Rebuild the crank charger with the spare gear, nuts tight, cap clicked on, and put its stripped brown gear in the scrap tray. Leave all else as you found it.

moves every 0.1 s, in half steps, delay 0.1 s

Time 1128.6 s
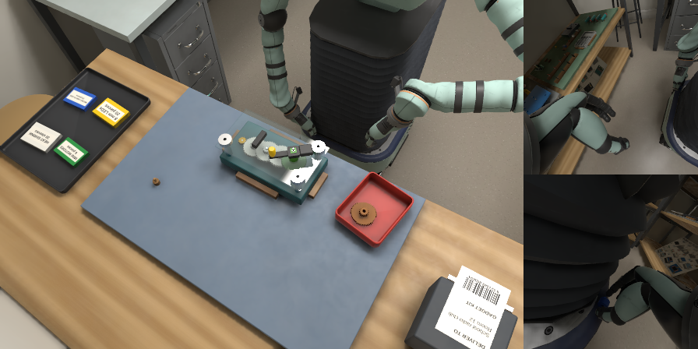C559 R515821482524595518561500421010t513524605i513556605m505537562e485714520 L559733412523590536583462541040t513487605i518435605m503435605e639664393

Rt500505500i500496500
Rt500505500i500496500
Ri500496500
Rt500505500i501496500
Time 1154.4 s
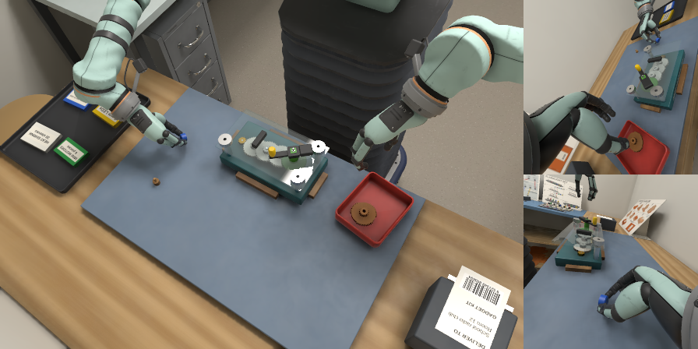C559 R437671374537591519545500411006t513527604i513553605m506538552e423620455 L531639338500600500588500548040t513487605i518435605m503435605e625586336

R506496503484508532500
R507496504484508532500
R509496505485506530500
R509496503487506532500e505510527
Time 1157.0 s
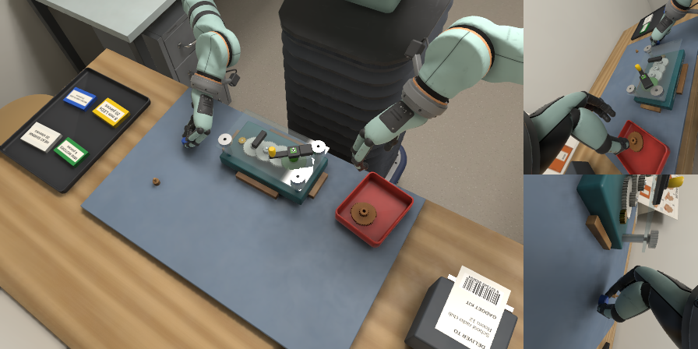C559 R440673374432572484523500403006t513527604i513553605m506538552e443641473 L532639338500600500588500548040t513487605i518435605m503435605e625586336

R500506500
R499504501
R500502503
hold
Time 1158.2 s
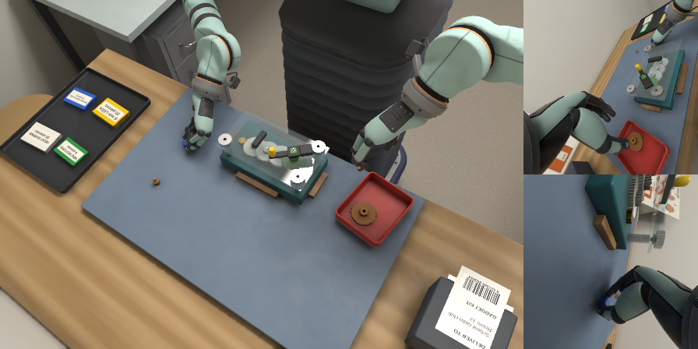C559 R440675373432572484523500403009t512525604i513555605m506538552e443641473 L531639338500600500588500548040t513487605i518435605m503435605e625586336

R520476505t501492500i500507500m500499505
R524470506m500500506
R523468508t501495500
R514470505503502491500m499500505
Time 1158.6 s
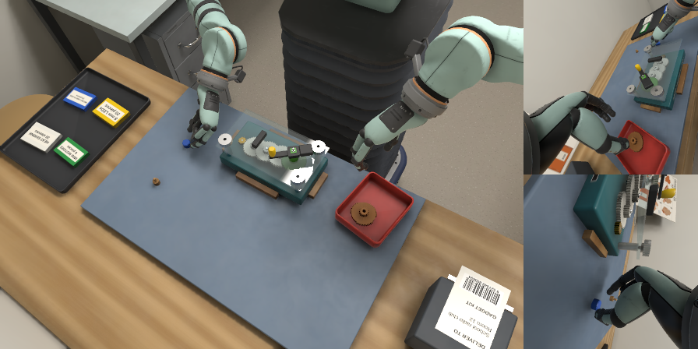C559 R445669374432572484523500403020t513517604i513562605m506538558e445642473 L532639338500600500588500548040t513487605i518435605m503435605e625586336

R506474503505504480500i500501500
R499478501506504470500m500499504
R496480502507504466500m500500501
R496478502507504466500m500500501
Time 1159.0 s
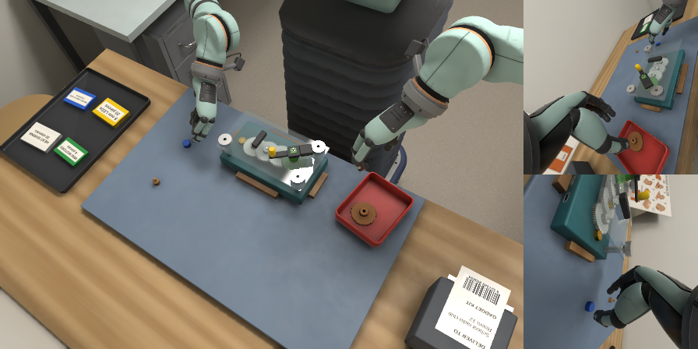C559 R445665375451587490519500402021t513516604i513563605m505537562e444641471 L531639338500600500588500548040t513487605i518435605m503435605e625586336

R497478500506504467500
R497478500506506467500
R494480500506506464500
R494480500506504464500
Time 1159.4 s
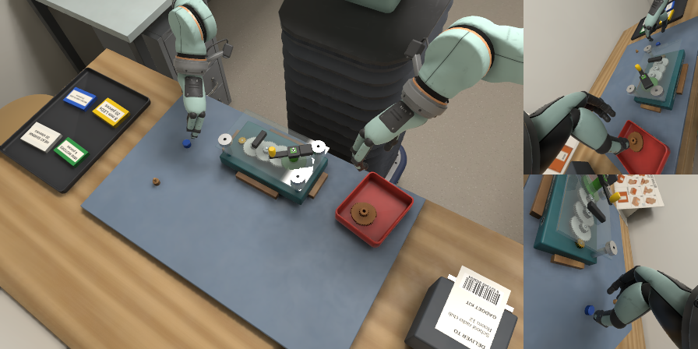C559 R445661375472596495516500401021t513516604i513563605m505537562e440639468 L532639338500600500588500548040t513487605i518435605m503435605e625586336

R496480502505504466500
R496480502505504466500
R496482502505504469500
R496488502504502481500
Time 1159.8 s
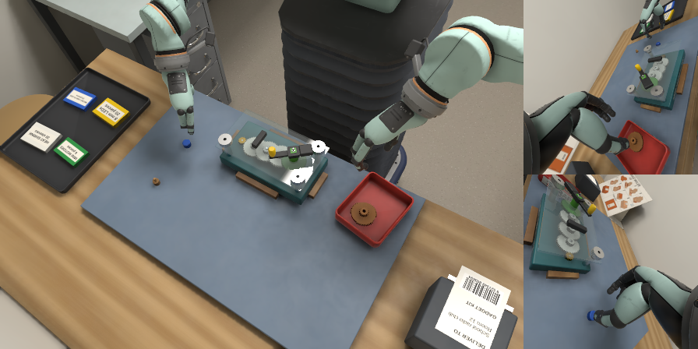C559 R445657375498600500513500401021t513516604i513563605m505537562e436636467 L531639338500600500588500548040t513487605i518435605m503435605e625586336

R499494501
hold
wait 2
Rt500497501i500504501m500500504
Rt500489502i501512502m499502518
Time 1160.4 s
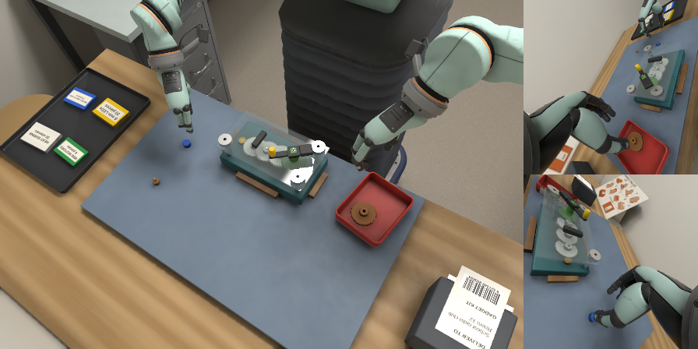C559 R445657375499600500513500401022t513515604i513564605m505537563e436635467 L532639338500600500588500548040t513487605i518435605m503435605e625586336

Rt500480501i502520501m498519536
Rt500478498i502521498m498546538
Rt500483497i502515497m499546526
Ri503508498m500536509
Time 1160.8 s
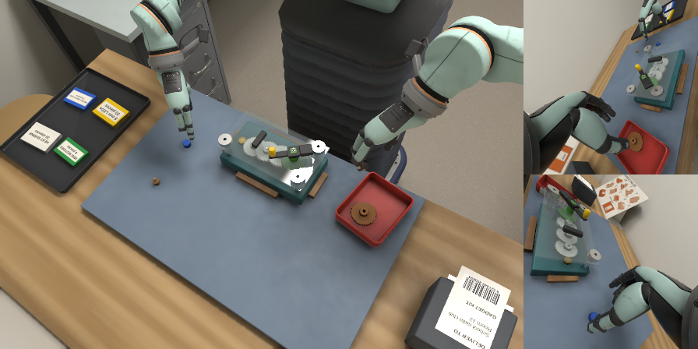C559 R445657375499600500513500401073t513494604i515586605m503572605e436635467 L531639338500600500588500548040t513487605i518435605m503435605e625586336

Rm500518500
Ri502501500
hold
Rm500501500
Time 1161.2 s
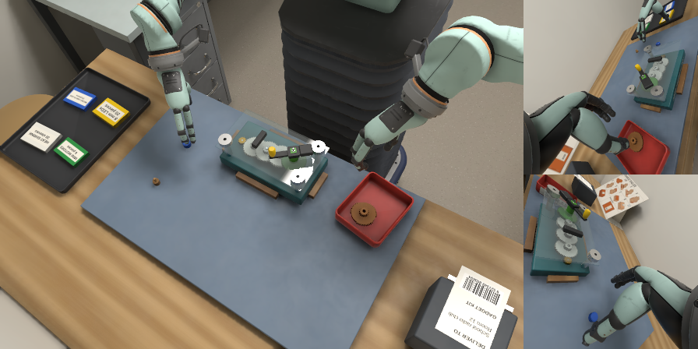C559 R445657375499600500513500401081t513489603i518589604m503589605e436635467 L531639338500600500588500548040t513487605i518435605m503435605e625586336

Rt500506501i500499500m500498500
R494506500t500512501i500493501m500492500
R486518498t500516501i500488501m500488500
R479534496t500514500i500486500m500488500
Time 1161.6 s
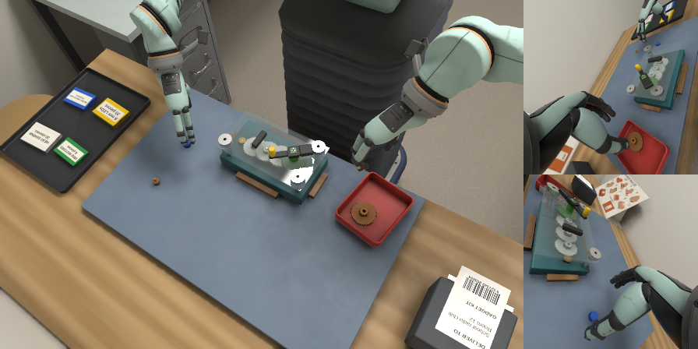C559 R444660374499600500513500401070t513500604i517582605m503583605e436636467 L532639338500600500588500548040t513487605i518435605m503435605e625586336

R474546495t500506500i500488500m500488500
R479542496t500506500i500495500m500493500
R487532499500502500500i500495500m500495500
R496516502i500499500m501500500
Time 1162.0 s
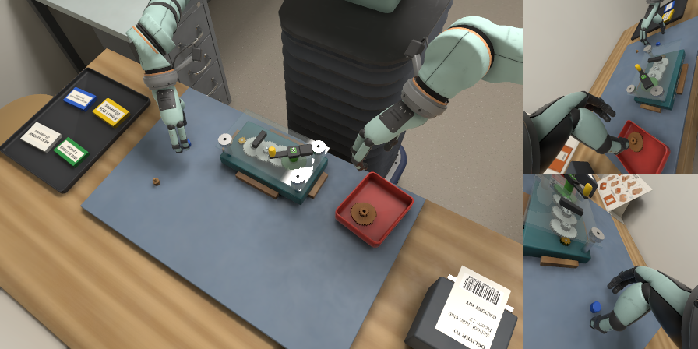C559 R439670373500600501512501401050t513509604i517571605m503572605e438637467 L531639338500600500588500548040t513487605i518435605m503435605e625586336

Rt500506500i500496500m500499500
R501498501t500501500i500498500m500497500
Rt500504500i500497500m500498500
Rt500501500
R499506501t500506500i500493500m500494500
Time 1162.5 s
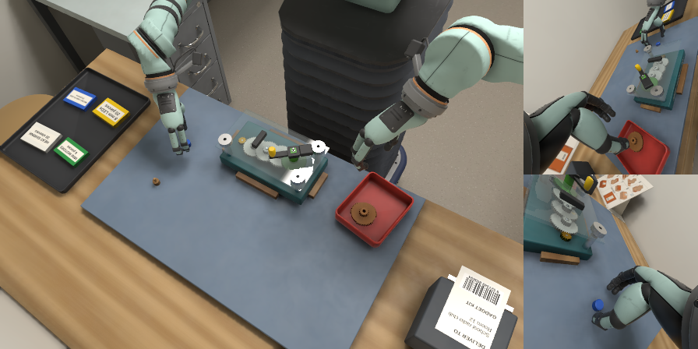C559 R439670373500600501512501401044t513512604i517568605m503570605e438638467 L532639338500600500588500548040t513487605i518435605m503435605e625586336

R500516500t500511500i500488500m500489500
R501520501t500511500i500488500m500488500
R500518503t500510500i500488500m500488500e516510501
R500510503t500510500i500490500m500488500e513508501
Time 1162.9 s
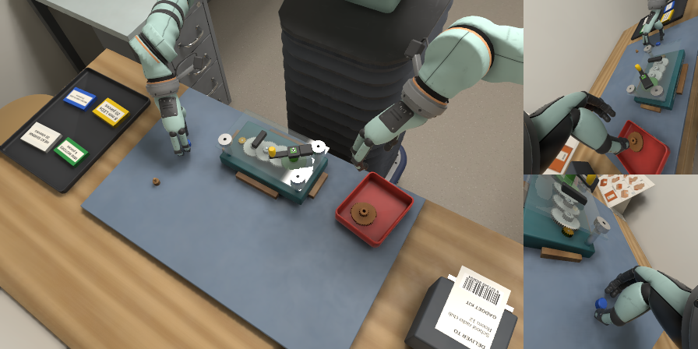C559 R439674373500600501512501401023t513522604i517557605m504559605e441639468 L531639338500600500588500548040t513487605i518435605m503435605e625586336

R501502501t500504500i500495500m500492500
Rt500498500i500499500m500495500
Rt500503499i500496499m500500499
Rt501509497i500493498m500499499
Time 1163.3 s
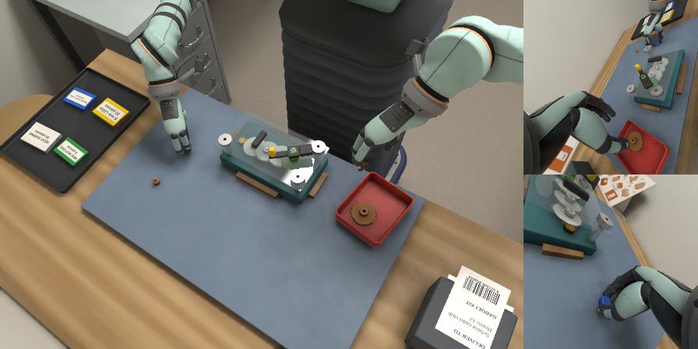C559 R439675373500600500512500401014t513524605i517552606m504551606e441639467 L532639338500600500588500548040t513487605i518435605m503435605e625586336

Rt501515496i500490497m500498499
Rt501515496m500497499
Ri499490497
Ri499490496m500495498
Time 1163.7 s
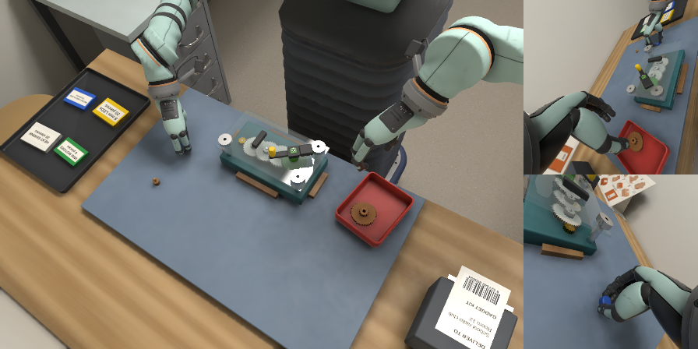C559 R439675373500600500512500401011t512528604i518551606m503551605e441639467 L531639338500600500588500548040t513487605i518435605m503435605e625586336

hold
hold
R500484503
R504464501
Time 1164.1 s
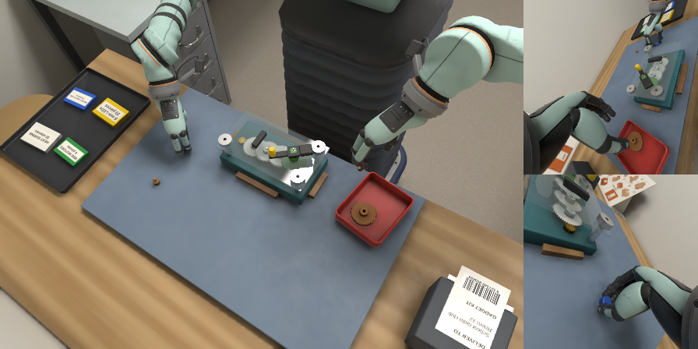C559 R439674373500600501512501401011t512527605i518551605m503551605e441639467 L532639338500600500588500548040t513487605i518435605m503435605e625586336

R517440497
R531424490
R549424483
R564430478
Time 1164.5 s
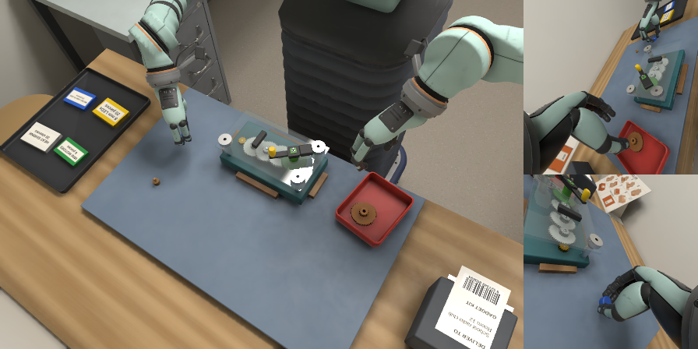C559 R446659370499600500512500401011t512527605i518550605m503550605e437636463 L531639338500600500588500548040t513487605i518435605m503435605e625586336

R576438475e505498445
R583446473e512502437
R585456470e518500434
R588464470e523500431
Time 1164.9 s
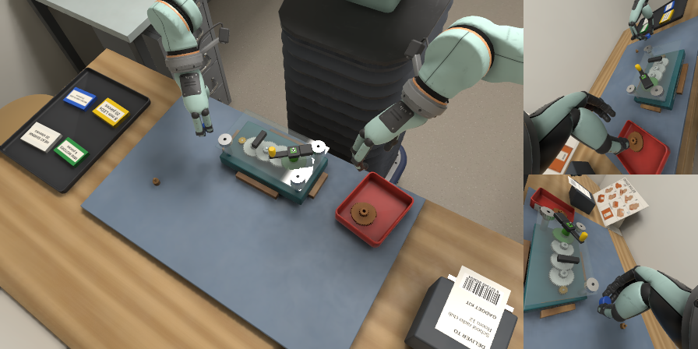C559 R463648364499600500512500401011t512527605i518550605m503551605e439636449 L532639338500600500588500548040t513487605i518435605m503435605e625586336

R591470470t503514495i500491497m501496498e532502431
R591478470
R592486469
R591496470
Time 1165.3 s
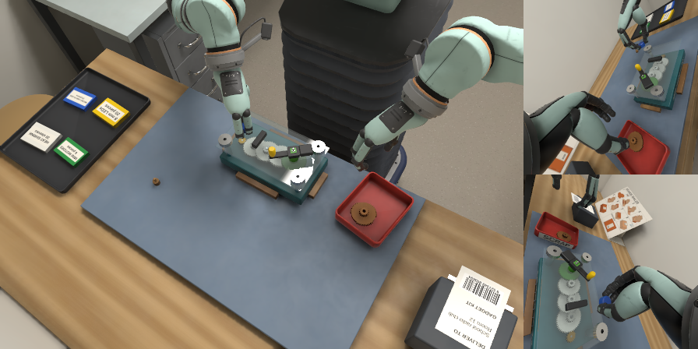C559 R481644357499600501512501401011t513527604i518550605m504550605e447636434 L532639338500600500588500548040t513487605i518435605m503435605e625586336

R578508475499498499500
R562516481e530500474
R538520492e507496487
R515522498e493494499
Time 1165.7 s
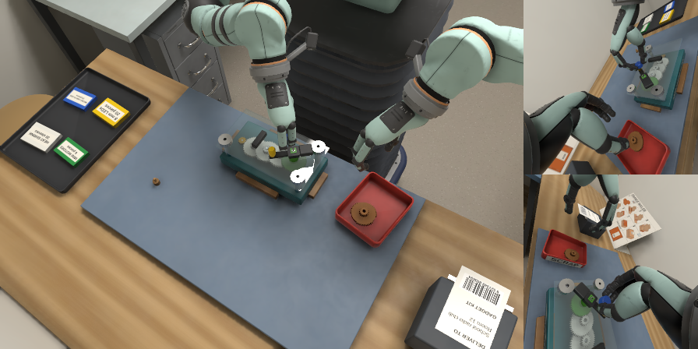C559 R498647352499600501513501401011t514527604i519551605m504550605e454635427 L532639338500600500588500548040t513487605i518435605m503435605e625586336

R504512501e493498502
hold
hold
hold
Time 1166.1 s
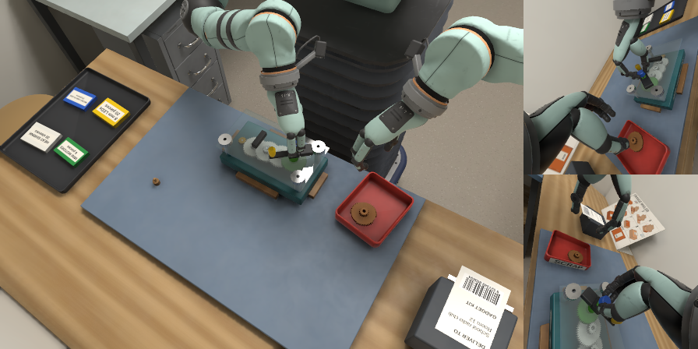C559 R499649351500600500513500401011t514527604i519551605m504550605e453635427 L532639338500600500588500548040t513487605i518435605m503435605e625586336

R499498501
hold
R499498501504500507500
R499500501509500511500
R499502501507500507500
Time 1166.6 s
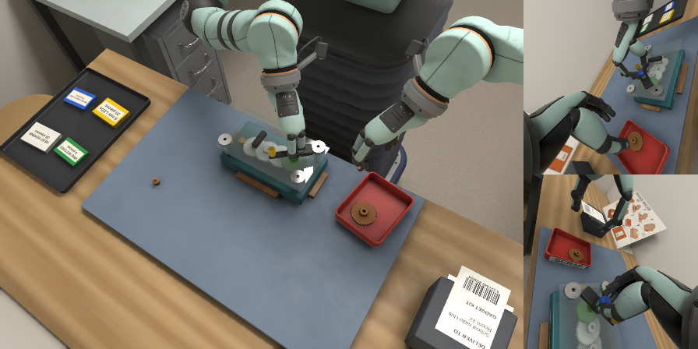C559 R498650351495600504513505401011t514527604i519551605m504550605e454634425 L532639338500600500588500548040t513487605i518435605m503435605e625586336

R499504501
R500504503
R500504503
R500504503
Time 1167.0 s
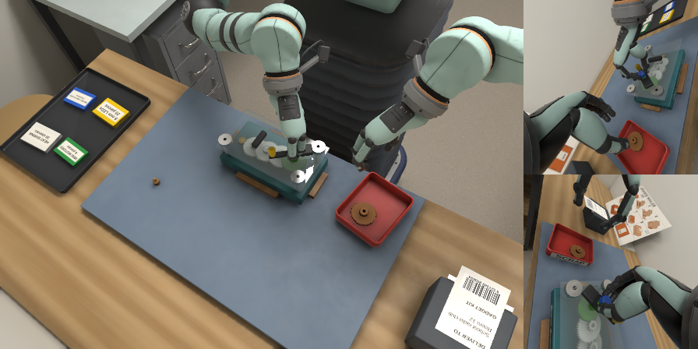C559 R498651351495600505513506401011t514527604i519551605m504550605e454634425 L532639338500600500588500548040t513487605i518435605m503435605e625586336

Rt500513496m500497499
hold
hold
Rt500507498i499495498m500498499
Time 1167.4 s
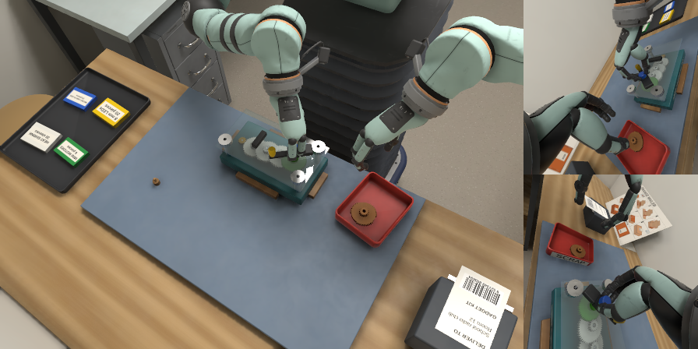C559 R498651351495600505513506401011t513527604i519550605m504551605e454634425 L532639338500600500588500548040t513487605i518435605m503435605e625586336

Rt501500500i500501500m500499500
Rt501499500m500501500
Rt501499500i500502500m500502500
Rt500498500i500502500m500503500
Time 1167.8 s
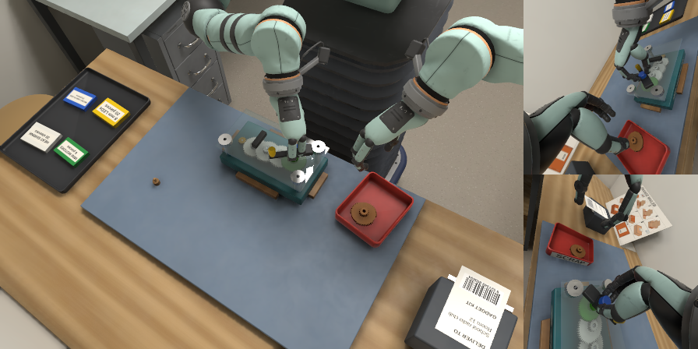C559 R498651351495600505513506401015t514525605i518552605m504552605e454634425 L532639338500600500588500548040t513487605i518435605m503435605e625586336

R500496503t500498500i500503500m500503500
R499490501t500495500i500505500m500505500
R497482503497500497500t499496500
R497480503493500493500i499503500
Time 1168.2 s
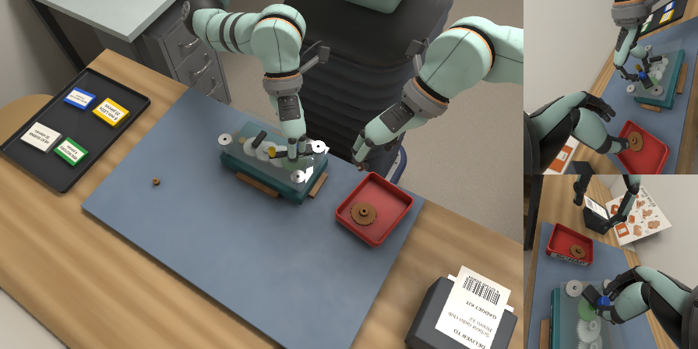C559 R498649351496600503513504401023t513521605i518557605m503557605e454634425 L532639338500600500588500548040t513487605i518435605m503435605e625586336

R497482503491500492500m500502500
R497488503494500495500
hold
hold
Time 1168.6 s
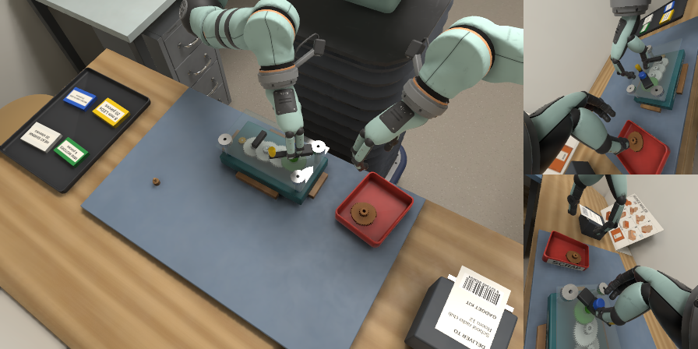C559 R498648351500600500513500401025t513520605i518558605m503558605e453635427 L532639338500600500588500548040t513487605i518435605m503435605e625586336

R500498503
hold
R499498504
R499500504
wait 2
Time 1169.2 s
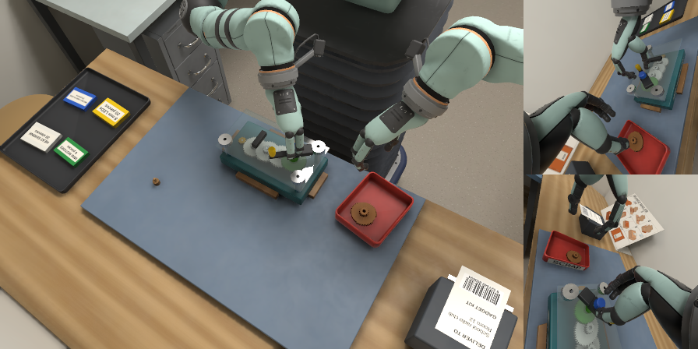C559 R498648351500600500513500401025t513520605i518558605m503558605e453635427 L532639338500600500588500548040t513487605i518435605m503435605e625586336

hold
Rt500506500i500495500m500496500
hold
Rt500506500i500495500m500496500
Rt500505500i500495500m500496500
Rt500505500i500495500m500496500
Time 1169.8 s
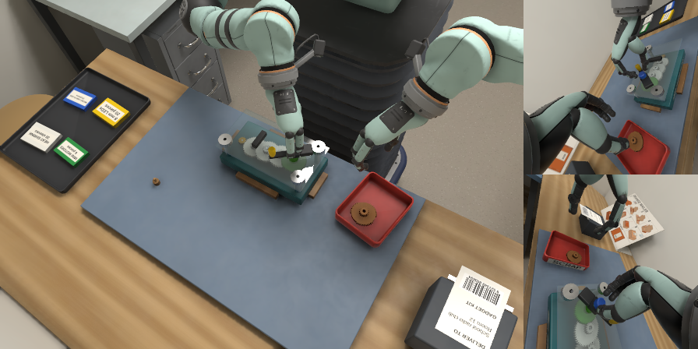C559 R498648351500600500513500401015t513526605i518553605m503554605e453635427 L532639338500600500588500548040t513487605i518435605m503435605e625586336

Rt500505500i500495500m500496500
Rt500505500i500494500m500496500
R500502503t500505500i500494500m500496500
R500504503t500505500i500494500m500495500
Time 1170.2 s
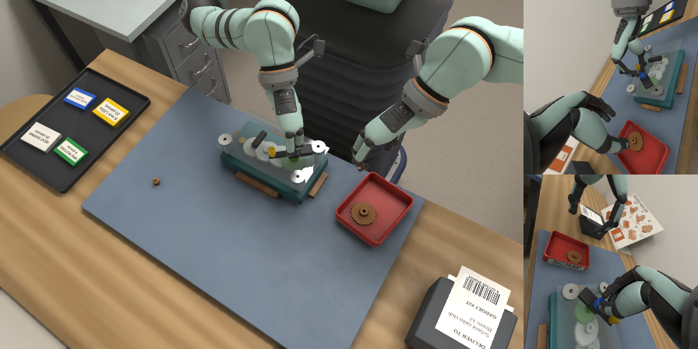C559 R498648351500600500513500401003t513532605i518546606m503549605e453635427 L532639338500600500588500548040t513487605i518435605m503435605e625586336

R499504501t500505499m500495500
R497506503i500499499m500495500
R499508504t500505499i500496499m500499500
R500508503t500509497i499493498m500498499
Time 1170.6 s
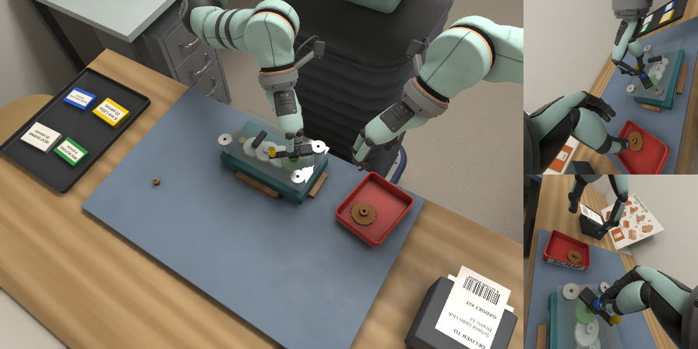C559 R498649351500600500513500401000t513533605i518543606m503546606e453635427 L532639338500600500588500548040t513487605i518435605m503435605e625586336

R500508503
R499510504
Ri500494498
R499498501
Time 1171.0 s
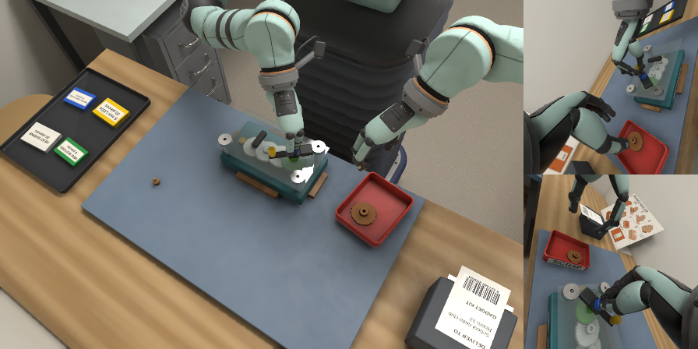C559 R498649351500600499513500401000t512534605i517543606m503546605e453635427 L532639338500600500588500548040t513487605i518435605m503435605e625587336

hold
hold
hold
hold
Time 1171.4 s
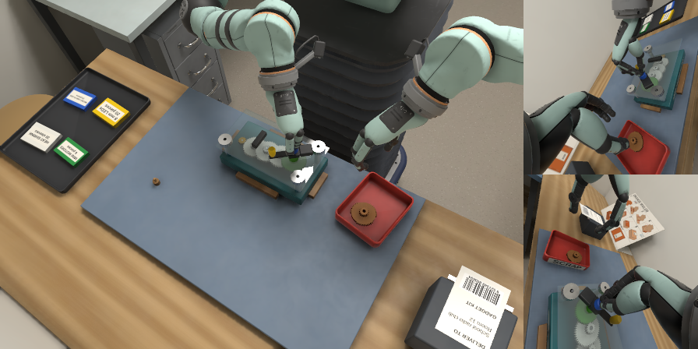C559 R498649351500600500513500401000t512535605i518541605m503544605e453635427 L532639338500600500588500548040t513487605i518435605m503435605e625586336

hold
R493488507500502500500t501507498i499497499m500501500
R482478516500506500500t501498500i500505501m500507501
R463472534500506500500t501485501i501517501m500516501
R444470551500506500500t501478500i501522501m500519500
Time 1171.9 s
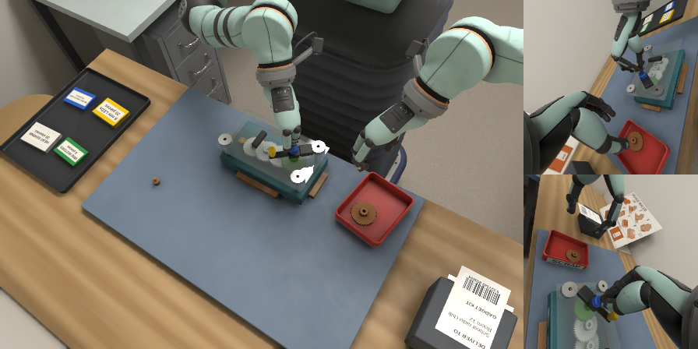C559 R495646353500600500510500401000t512534605i518543606m503548605e450635429 L532639337500600500588500548040t513487605i518435605m503435605e625586336

R427472563500508500500i500521499m500515500
R420474571500508500500i499512498
R419478572500508500500i499505499
R417480571501508501500e452488578
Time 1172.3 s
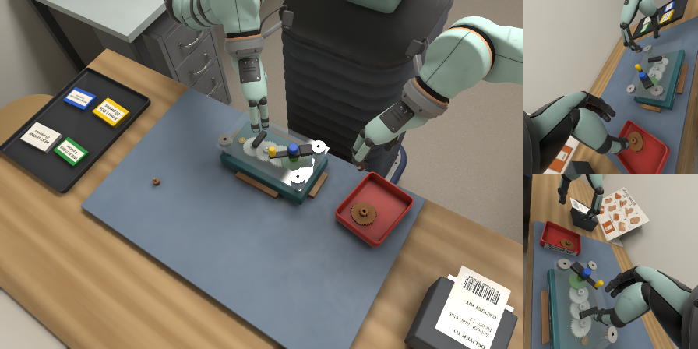C559 R477640369500600499504499400038t513514605i518565605m503565605e439634444 L532639338500600500588500548040t513487605i518435605m503435605e625586336

R417480571501508501500e458484584
R419482569503508500500e459480588
R426486565503508500500e467480585
R437490556501510501500
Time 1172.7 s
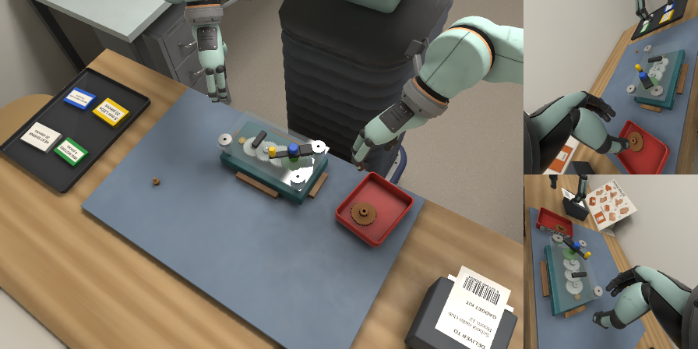C559 R460636383500600500498500400040t513513604i518566606m503565605e431630463 L532639338500600500588500548040t513487605i518435605m503435605e625586336

R453494541501510501500
R470498526500508500500
R485500513
hold
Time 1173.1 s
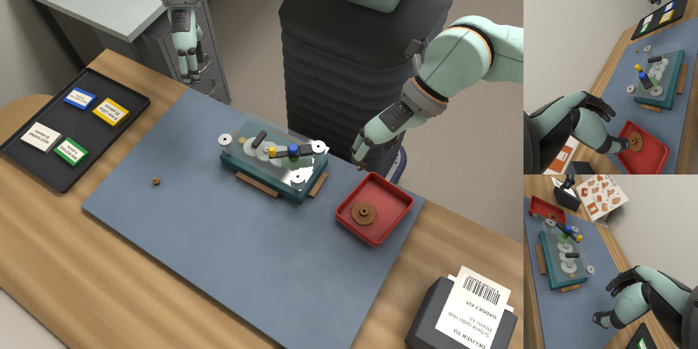C559 R452636390500600499492499400040t513513604i518566606m503565605e429628473 L531639338500600500588500548040t513487605i518435605m503435605e625586336

hold
hold
hold
hold
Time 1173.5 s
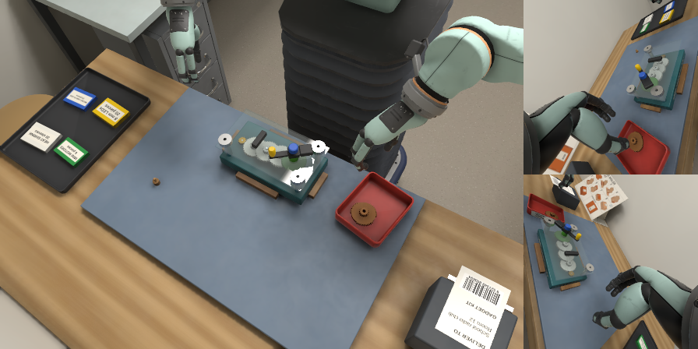C559 R452636390500600500492500400040t513513604i518566606m503565605e429628473 L531639338500600500588500548040t513487605i518435605m503435605e625586336

hold
hold
hold
hold
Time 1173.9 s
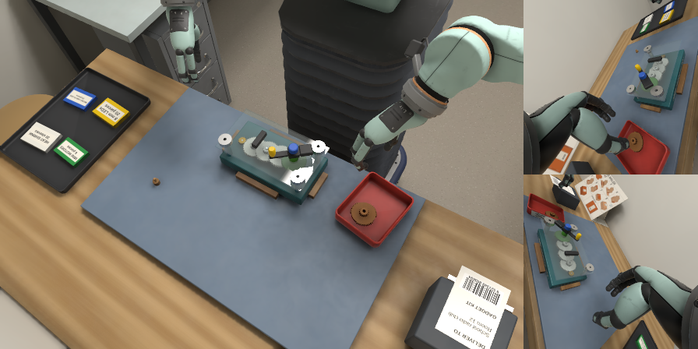C559 R452636390500600500492500400040t513513604i518566606m503565605e429628473 L531639338500600500588500548040t513487605i518435605m503435605e625586336

hold
hold
hold
hold
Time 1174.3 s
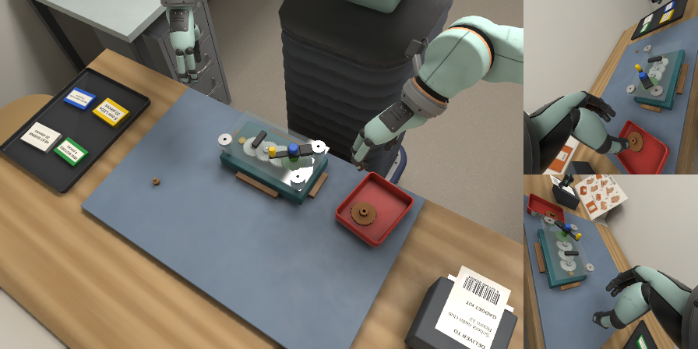C559 R452636390500600500492500400040t513513604i518566606m503565605e429628473 L531639338500600500588500548040t513487605i518435605m503435605e625586336

done
